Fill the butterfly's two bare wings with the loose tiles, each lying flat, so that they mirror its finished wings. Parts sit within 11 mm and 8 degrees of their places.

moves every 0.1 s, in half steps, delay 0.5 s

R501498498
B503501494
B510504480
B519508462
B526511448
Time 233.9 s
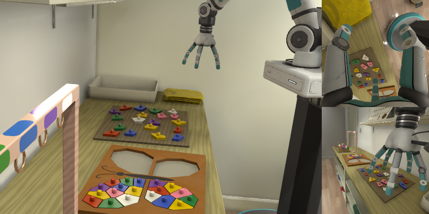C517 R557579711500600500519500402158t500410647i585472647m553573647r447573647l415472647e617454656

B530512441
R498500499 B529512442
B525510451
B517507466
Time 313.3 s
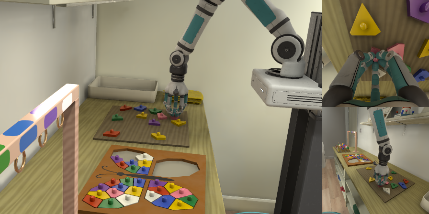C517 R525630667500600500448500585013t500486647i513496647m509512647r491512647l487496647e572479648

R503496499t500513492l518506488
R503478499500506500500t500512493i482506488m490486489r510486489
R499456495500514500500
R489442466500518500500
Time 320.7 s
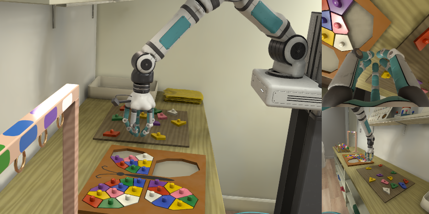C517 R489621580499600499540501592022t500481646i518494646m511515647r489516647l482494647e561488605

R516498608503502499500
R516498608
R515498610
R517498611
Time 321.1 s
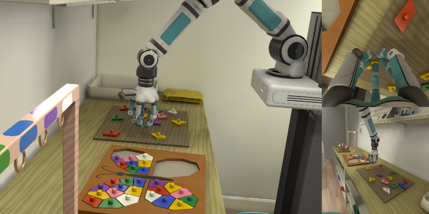C517 R492621604499600498540502591022t500481646i518494646m511515647r489516647l482494647e563484616

R517498611
R515498610500502500500
R516498608
R516498608
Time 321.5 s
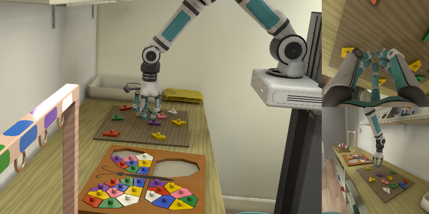C517 R495621627499600499541501591022t500481646i518494646m511515647r489516647l482494647e564482627

R516500608
R514502607
R514504600503502499500
R513508581
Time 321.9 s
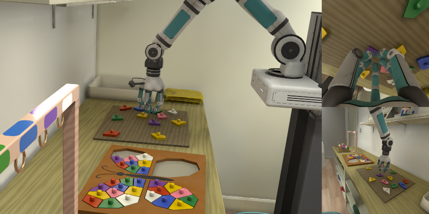C517 R498621651499600499542501591022t500481646i518494646m511515647r489516647l482494647e566482639

R509518553
R505518528
R502510508
hold
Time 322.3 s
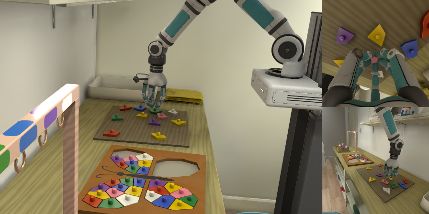C517 R501622674499600499542501591022t500481646i518494646m511515647r489516647l482494647e567485650

hold
hold
hold
hold
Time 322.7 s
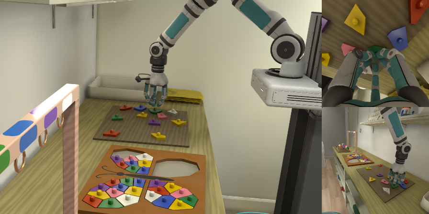C517 R503625684500600499543500590022t500481646i518494646m511515647r489516647l482494647e566488654

hold
R501498498
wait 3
R503516499t500503500i498501500m498498500r502497500l503501500
R503532499500502500500t500505500i496502500m497496500r503495500l506502500
R502528501t500505500m496496500r503495500
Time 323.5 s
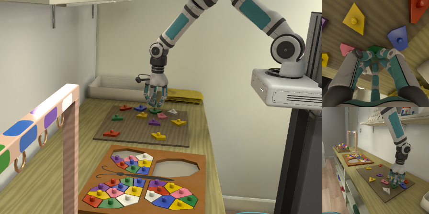C517 R503625684500600500543500590022t500481646i518494646m511515647r489516647l482494647e566488654

R502514501t500505500i495502500m496495499r504495499l506502499
Rt500505500i495501500m496495499r504495499l506502499
Rt500499500i495501500m500499500r501499500l501500500
Rt500504498i495501497m496495497r503495497l505502497
Rt500509494i489504492m492489492r507490492l512504492
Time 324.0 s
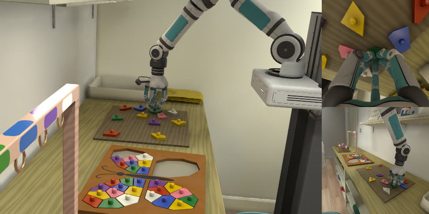C517 R503630684500600500544500590014t500486647i515495647m509512647r491512647l486495647e564491655

Rt500514492i483506488m489484488r511485488l518506488
R503498499i483506488m489484488r511485488l518506488
R503478499500502500500m489485488
R501456494500504500500
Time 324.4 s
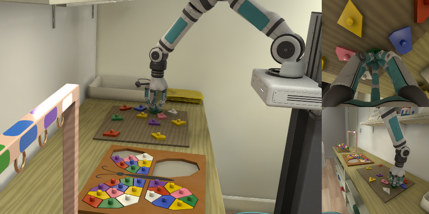C517 R503630684500600500544500590012t500486647i513496648m508511648r492511648l487496648e564491655

R497442466500506500500i484505490
R493444432500506500500
R489460403500504500500
R488482392500504500500
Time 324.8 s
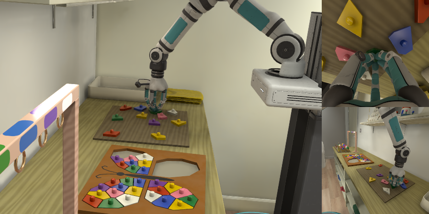C517 R503630684500600500544500590009t500488646i512496646m508510647r493510646l489496646e564490655

R488496389498506499500
R487498391498506499500
R488498392500506500500
R488498392499506502500
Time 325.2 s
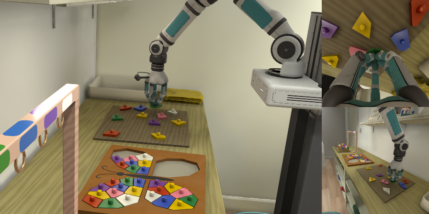C517 R501619671500600500547500588009t500488646i512496646m507510646r493510646l489496646e568482647

R489498390
R489498390497504501500
R487498391498506499500
R487498391500506500500
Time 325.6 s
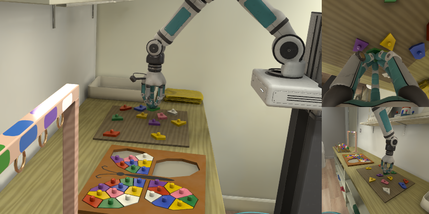C517 R499618650501600500551500586009t500488646i512496646m507510646r493510646l489496646e566481635

R488498392500506500500
R488498392
R488498392497504501500
R488498392497506501500
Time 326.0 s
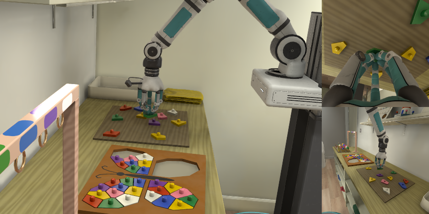C517 R496618626500600500554500584009t500488646i512496646m507510646r493510646l489496646e565481624

R488496392499506502500
R488498392499506502500
R488500392500506500500
R487504394498506499500
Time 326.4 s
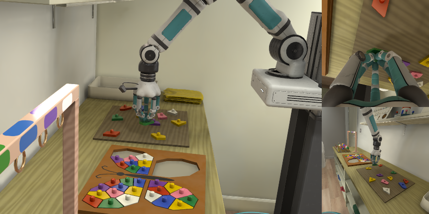C517 R493618602500600500557499582009t500488646i512496646m507510646r493510646l489496646e563484612

R489514403497504501500
R492526422499504502500
R496532451499506502500
R499532478
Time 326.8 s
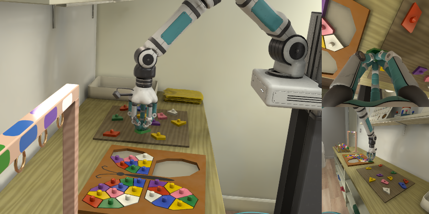C517 R490618578500600500561500579009t500488646i512496646m507510646r493510646l489496646e562489601

R500518496
R502504501500502500500
hold
hold
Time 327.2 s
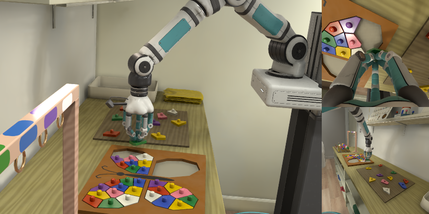C517 R487623559500600500564500577009t500488646i512496646m507510646r493510646l489496646e559497592

hold
hold
R502498504
R501496505
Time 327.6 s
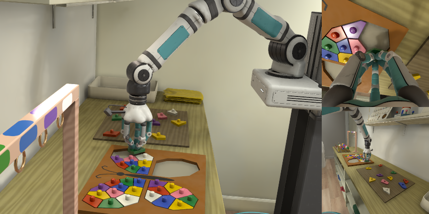C517 R487627557500600500565500576009t500488646i512496646m507510646r493510646l489496646e559499591

hold
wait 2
R503500502497498501500
R503504502496496502500
R503508502
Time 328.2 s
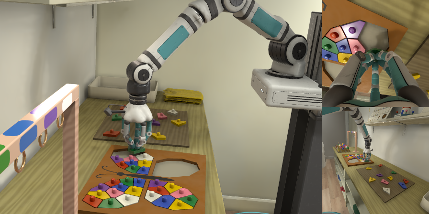C517 R487626558500600500565500576009t500488646i512496646m507510646r493510646l489496646e559499592

R502510501
R502508501
R503506502
R505506503
R505506503
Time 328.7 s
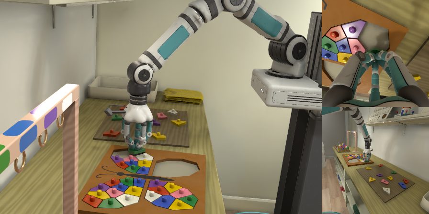C517 R487628558499600499564502577009t500488646i512496646m507510646r493510646l489496646e559499592

R503504502
hold
R502498501
hold
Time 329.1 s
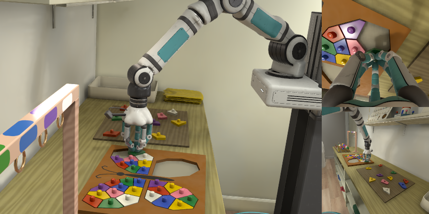C517 R487630558499600499564502577009t500488646i512496646m507510646r493510646l489496646e558500591

hold
Rt500507496i492503495m495492495r505492495l509503495
Rt500501500i499500500m500499500r500499500l501500500
Rt500499500i501500500m500501500r500501500l499500500
Rm500501500r500501500
Rt500499499i500500499m500500499r500501499l499500499
Ri501500499m501501499r499501499
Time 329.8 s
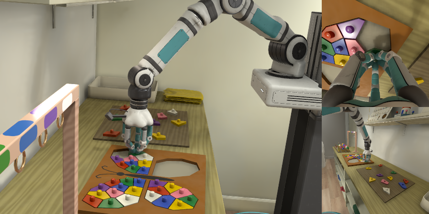C517 R487631558499600499564502577009t500488646i512496646m507510646r493510646l489496646e558501591

Rt500495499i505498499m503504499r497504499l495498499
Rt500495500i505498500m503504500r497504500l495498500
Ri504499501
Ri501500501m501501501
R502486501
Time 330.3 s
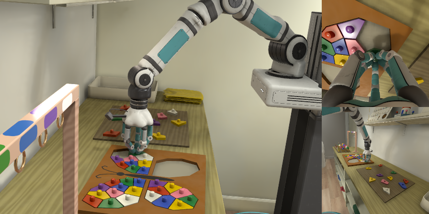C517 R487631558499600499564502577013t500486646i514496646m509512646r491512646l487496647e558501591

R502466501
R512454523
R528456560
R540468590
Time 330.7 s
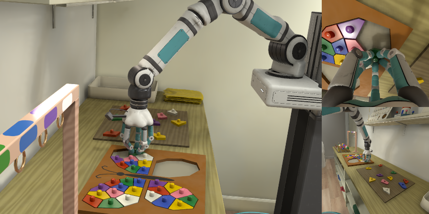C517 R487631558499600499564502577022t500481646i519494646m511516646r489515646l482494646e558501591

R547482603
R549494604501500498500
R549498604
R546502600
